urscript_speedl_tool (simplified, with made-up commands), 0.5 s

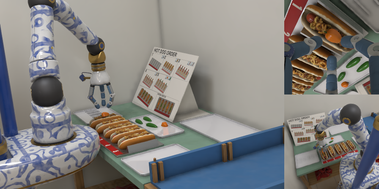R -212 509 1905, 1 100 -1, 85 -1 53, 34, tips 0 -25 147, 22 12 147, -21 13 147. Base. Camera 609, -2 24 97, 100 9 0

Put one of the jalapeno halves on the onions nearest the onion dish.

speedl(in_tool([0.000, 0.000, 0.000, 0.00, 0.00, 0.00]), a=5)
rq_move(13)
set_thumb([0.000, -0.106, 0.003])
set_index([0.094, 0.055, 0.002])
set_middle([-0.096, 0.054, 0.002])
set_base([0.000, 0.000, 0.000])
